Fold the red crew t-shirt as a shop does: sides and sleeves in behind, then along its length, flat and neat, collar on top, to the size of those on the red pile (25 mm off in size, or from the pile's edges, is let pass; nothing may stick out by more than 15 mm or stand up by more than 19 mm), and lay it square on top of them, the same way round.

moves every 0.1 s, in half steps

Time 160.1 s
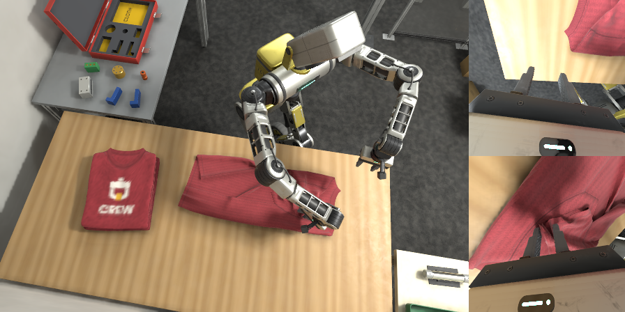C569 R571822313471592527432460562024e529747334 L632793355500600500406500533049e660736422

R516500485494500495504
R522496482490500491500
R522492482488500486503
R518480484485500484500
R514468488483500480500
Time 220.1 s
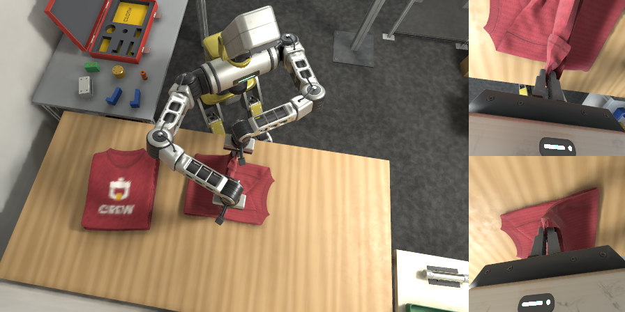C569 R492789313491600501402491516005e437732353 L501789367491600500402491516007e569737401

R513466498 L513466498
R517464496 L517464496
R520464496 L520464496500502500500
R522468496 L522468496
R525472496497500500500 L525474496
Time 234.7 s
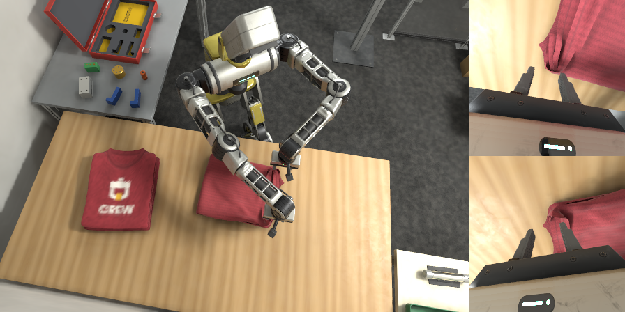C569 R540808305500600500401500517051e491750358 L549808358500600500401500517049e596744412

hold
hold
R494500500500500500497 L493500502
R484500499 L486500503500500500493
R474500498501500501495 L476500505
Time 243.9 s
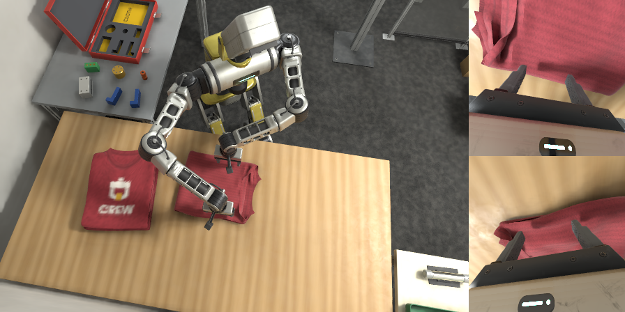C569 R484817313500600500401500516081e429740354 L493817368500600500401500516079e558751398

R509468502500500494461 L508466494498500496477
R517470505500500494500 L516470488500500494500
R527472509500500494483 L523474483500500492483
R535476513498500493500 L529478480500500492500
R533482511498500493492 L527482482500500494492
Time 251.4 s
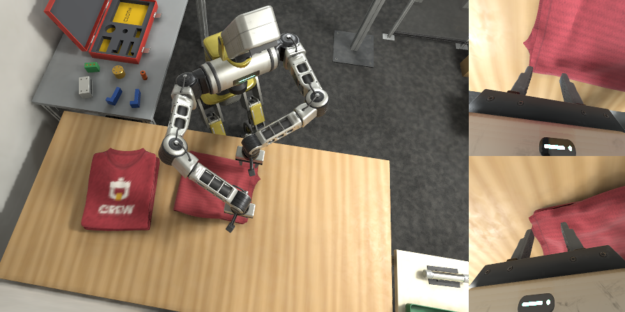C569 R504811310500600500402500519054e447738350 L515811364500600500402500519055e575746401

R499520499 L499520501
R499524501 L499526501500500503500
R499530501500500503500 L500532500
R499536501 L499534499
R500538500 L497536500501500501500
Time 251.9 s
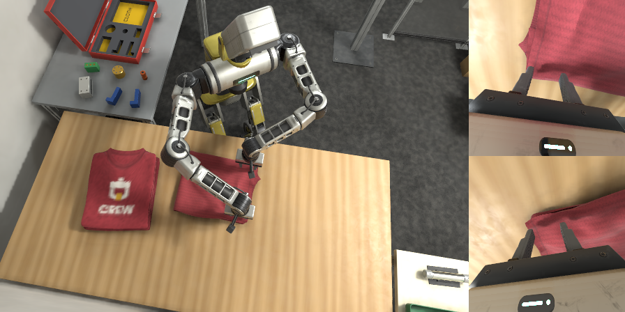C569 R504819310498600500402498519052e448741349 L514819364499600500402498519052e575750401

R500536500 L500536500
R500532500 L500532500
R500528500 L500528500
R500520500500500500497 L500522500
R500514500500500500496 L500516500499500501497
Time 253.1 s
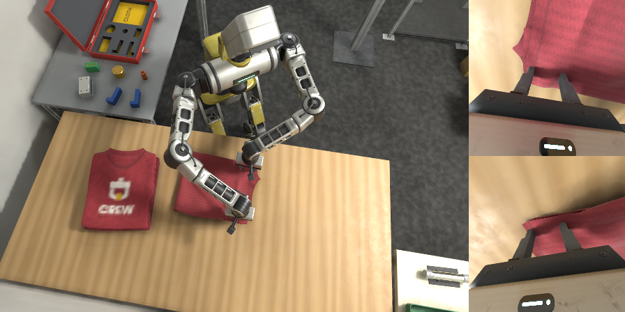C569 R504826310498600500402498519051e450746349 L514826364498600500402498519049e575755401

hold
R497506500501500499495 L500508500501500499497
R496506502500500500490 L497508500501500499492
R494508500
R494508500501500501496 L496508502500500500496
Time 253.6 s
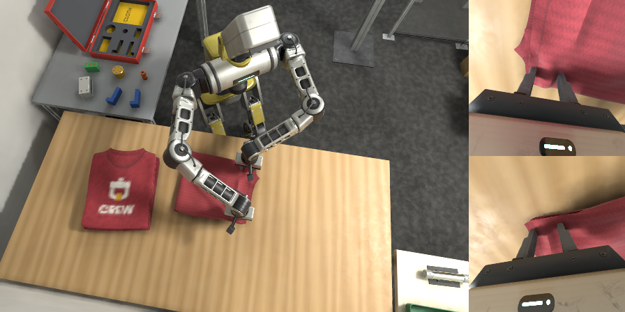C569 R503826310498600500402498519041e450745349 L514826364498600500402498519042e574755401

R493506502 L494508500
R493506502500500500496 L494508500501500501495
R493508502500500500500 L493508502
R493508502501500501495 L494508503501500501495
R492508500 L493508502
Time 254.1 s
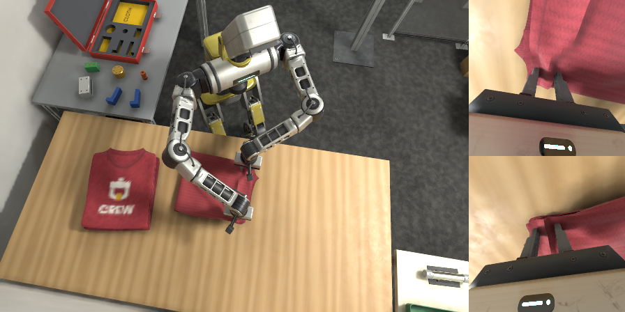C569 R502826310498600500402498519031e449745349 L513826364498600500402498519031e574755401

R490508502501500501495 L493508502500500503495
R490508502 L492508503
R492508500501500501495 L494508503501500501495
R492508500 L492508503
R490508502502500504494 L492508503501500501494
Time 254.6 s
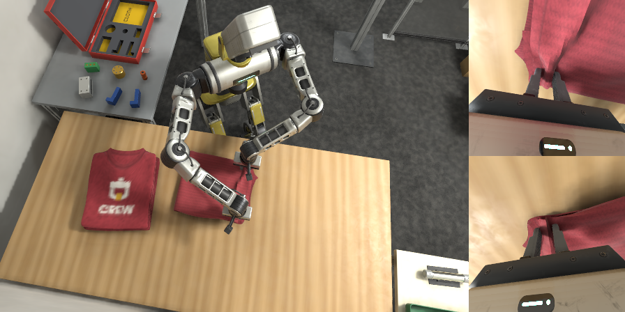C569 R501826310498600500402498519023e447745349 L512826364497600500402497519024e573755400

L492508503
R493508502500500503495 L494508503501500501494
R490508502 L492508503
R490508502502500504500 L492508503500500503500
hold
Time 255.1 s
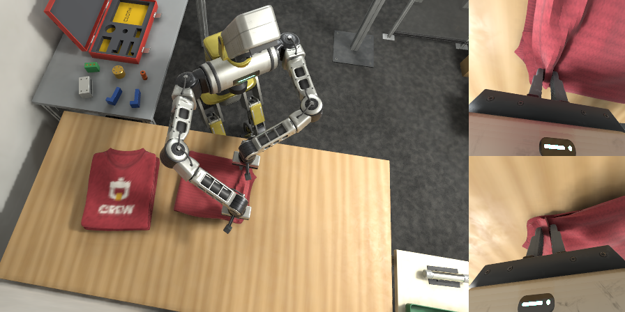C569 R500826311496600500402496519016e447745349 L510826364496600500402496519016e573755400

hold
hold
R494508500501500501492 L499508501501502501492
R494508500501500501492 L499508501501500501492
R494508500501500501494 L497508503501500501494
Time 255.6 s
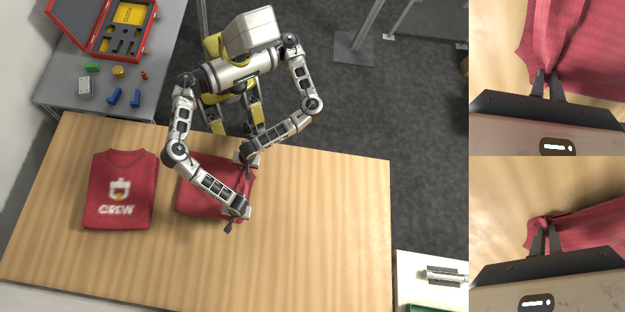C569 R500826311496600500402496519010e447745349 L510826364495600500402495519012e573755400

R494510500501500501495 L499510501501500501494
L499510501503500500495
L499510501503500500495
L497510503501500501495
hold
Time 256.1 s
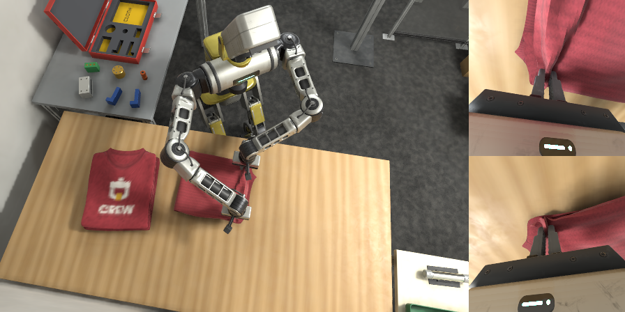C569 R500826311496600500402496519007e447745349 L510826364495600500402495519010e573755400

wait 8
L499508501
R494506500 L499506501
R494500500 L496502502
R494494500 L496494502
R494486500 L496486502
R497478500 L499478501
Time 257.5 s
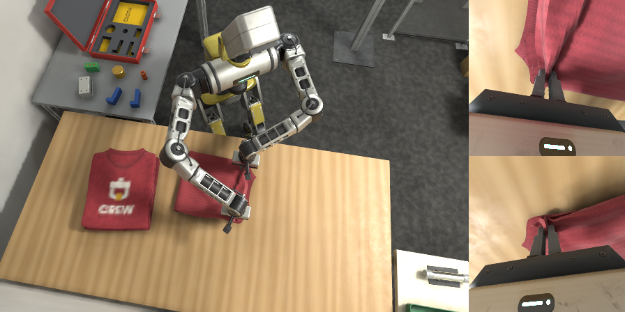C569 R499824311495600501402495519007e446744349 L510824365495600501402495519009e573754400

R499474501 L499474501
R499472501 L497474500
R497472500 L497474500
R497476500 L499474501
R499480501 L499478501
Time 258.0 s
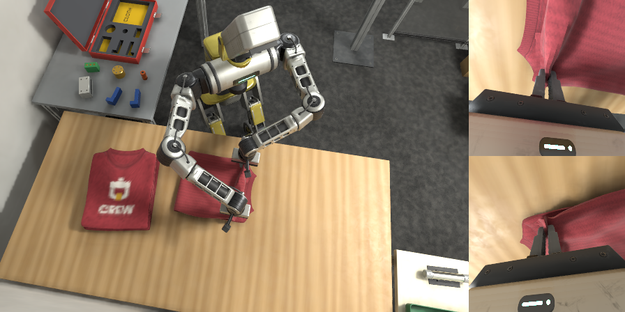C569 R498817311495600501402495519007e445741350 L509817365495600501402495519009e573751401

R500484500 L497484500
R500490500 L499490499
R499496499 L500496500
R500498500
hold
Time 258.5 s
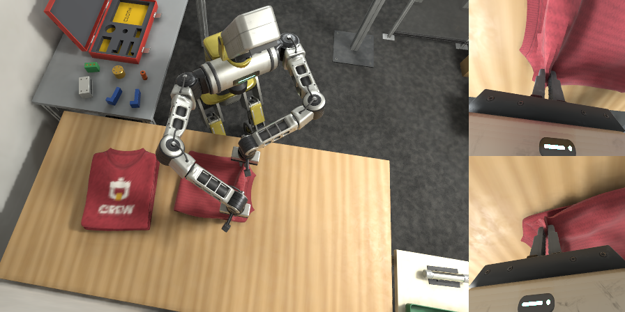C569 R498815311495600501402495519007e444739350 L509815365495600501402495519009e573749401

hold
L500500500
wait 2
R500504500 L500504500
R500508500 L500508500500500497500
R501514499500500497500 L503514500
R501520499498500496500 L503518500500500497500
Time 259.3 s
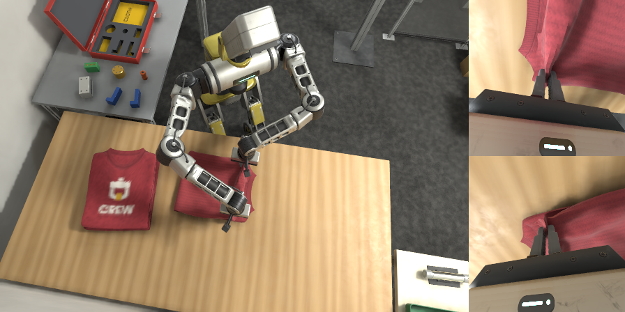C569 R499817311496600501402496519007e444740350 L509817365496600501402496519009e573750400

R503524500498500496500 L503524500498500496500
R501526501500500494500 L501526499498500496500
R503528500e500506500 L503528500498500496500
R501528499500500497500 L503528500
R503524500 L500524500500500497500
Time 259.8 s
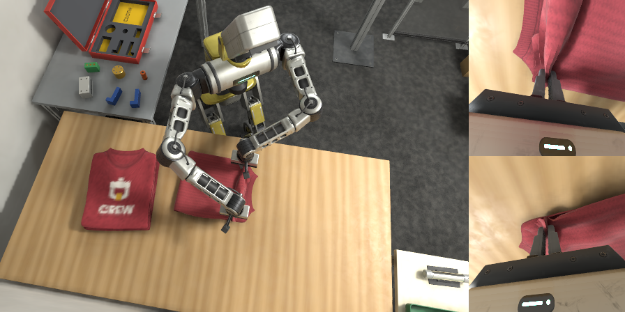C569 R499824311499600500402499519007e444743350 L510824365499600500402499519008e571753400

R500522500 L500522500
R499520501 L500518500
R499518501500500500505 L501516501501500501510
L500514503501500501504
R497510500500502500506 L501512501501500499510
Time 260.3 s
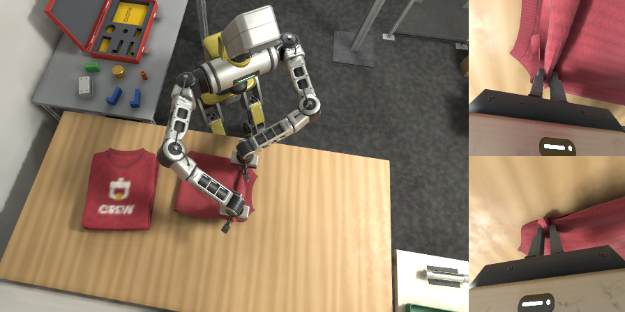C569 R499826311500600500402500519018e444744349 L510826365499600499402500519014e571754400

R500508500 L504508501
R503508500501500501507 L506508500501500499508
R506508500 L508508500
R507506498500500500507 L508508500501500501507
R507506498 L510508498
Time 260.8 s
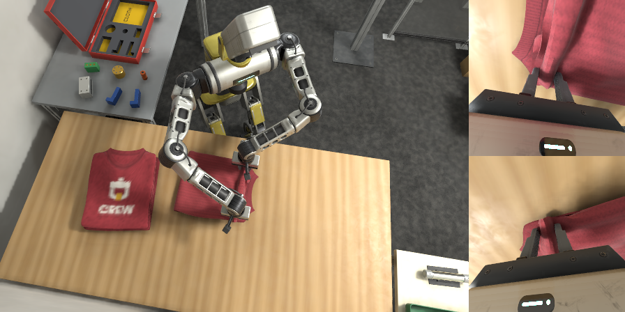C569 R501826311500600500402500519032e446745349 L511826364499600500402499519032e572754400

R507506498500500500506 L508508500500502500506
R508506500 L510508498
R508506500501500499506 L508508500501500499507
R510506498 L511508499
R507506498500500500506 L511506499501500499506
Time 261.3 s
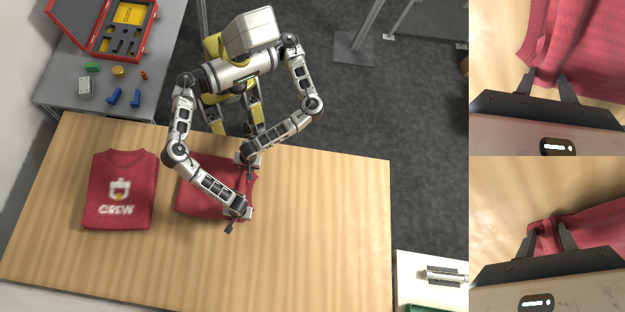C569 R503826310500600500402500519050e448745349 L513826364499600500402499519050e573754400

R510506498 L511506499
R507506498501500499507 L508508500500500497506
R508506500 L510508498
R507506498500500500506 L510506498501500499506
R510506498 L511506499
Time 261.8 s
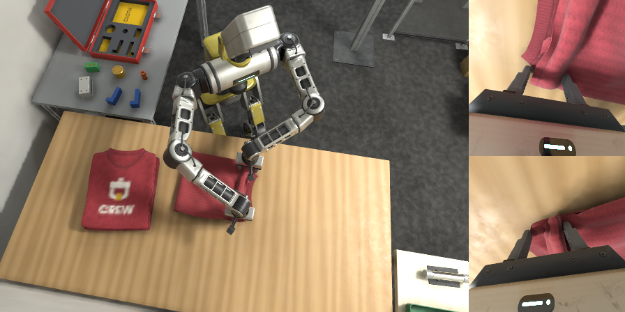C569 R504826310499600500402499519064e450745349 L515826364499600500402499519063e575754401

R507506498500500500506 L510508498500500497507
R508506500 L511506499
R508506500500500497506 L511506499500500497506
R510506498 L513508498
R507506498501500499506 L510508498501500499506
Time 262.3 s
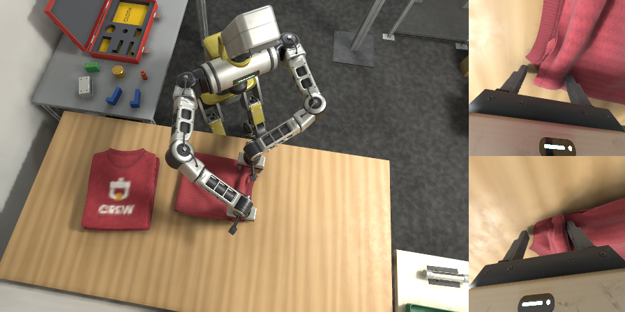C569 R507826310500600500402500519082e451746349 L517826363499600500402499519082e576754401

R510506498 L510506498
R508506500 L510506498
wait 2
L506506500
hold
R504504498
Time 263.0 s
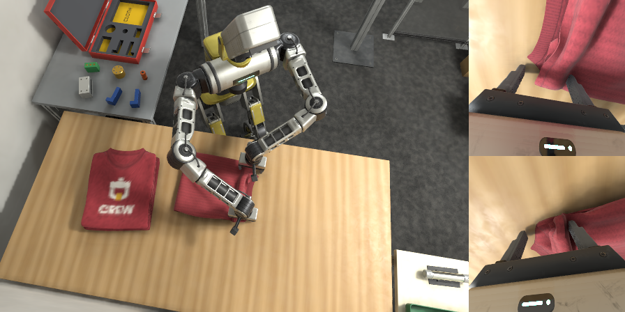C569 R507826309499600500402499519082e453746348 L518826363499600500402499519083e577754402

R504498498 L506500500
R503492500 L506492500
R501480499 L503482500
R501470499499500499500 L500472500
R500466500 L500466500
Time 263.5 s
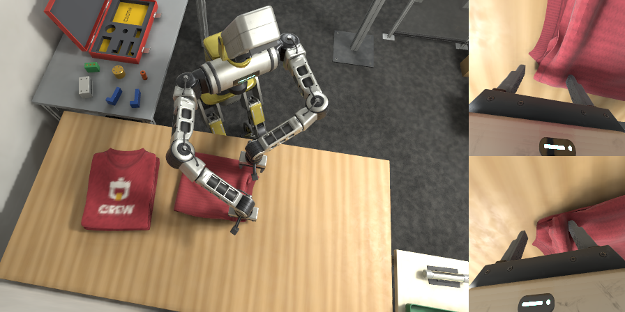C569 R508822309500600500402500519082e452744349 L518822363500600500402500519082e577752402

R499468501500500500493 L500466500499500499493
R500474500500500497500 L500474500
R497480500500500497479 L496480499500500497479
R487486505500500497500 L487486499
R478490510500500494486 L476490500500500494486
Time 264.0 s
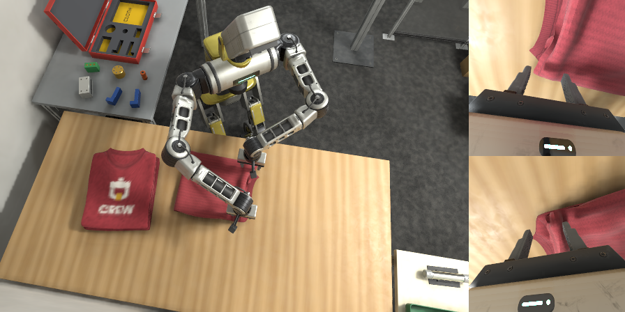C569 R506816310502600500402502519048e449741349 L517816363502600500402502519049e576748401

R466492510500500494500 L466492499500500494500
R461492510500500494486 L459494498500500494485
R460496512500500494500 L457494499500500494500
R461498510498500496489 L457496499497500494489
R464500507498500496500 L463500502497500494500
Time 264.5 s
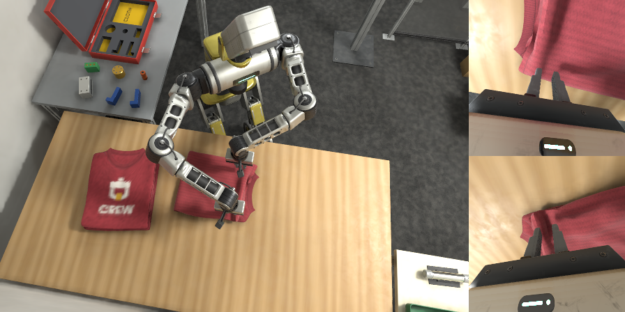C569 R496814313507600498402507519022e435740352 L506814363507600498402507519021e565747399

R469504507500500494492 L470506503500500494493
R475516504498500493500 L476516503500500494500
R479528502498500493500 L478528504498500493500
R487534502 L486534501
R496534502500500497500 L494534500500500497500
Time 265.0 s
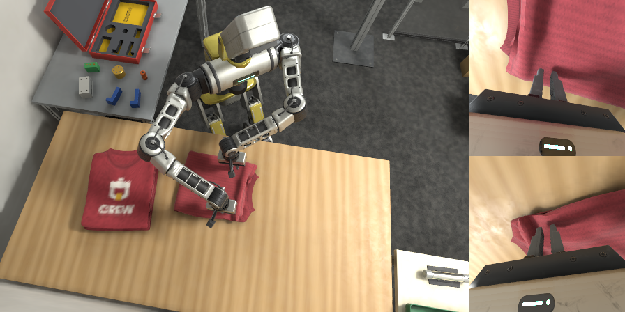C569 R490820314512599497403513519014e427742354 L500820363512599498403513519015e556749398

R500532500 L501532501
R500530500e510506495 L500528500
R500522500 L500522500
R501514501500500500497 L500516500500500500497
R500510500500500500509 L500510500500500500496
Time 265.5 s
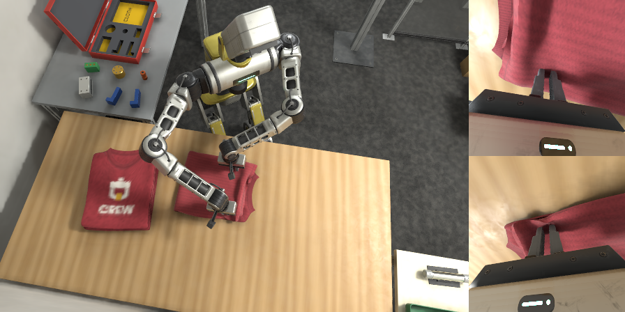C569 R490826314513599497403513519011e428744353 L500826364513599498403513519011e555753398

hold
hold
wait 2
L503506500500500500503
hold
hold
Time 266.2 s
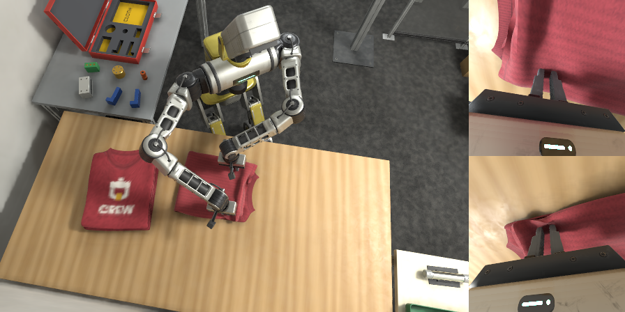C569 R491826314513599497403513519013e428744353 L500826364512599497403512519013e555753398

hold
R503506500502500504508 L504506498501500501508
R507506498502500507516 L510506498500500506516
R510506498502500507500 L510506498502500507500
R508506500503500506508 L510506498503500506508
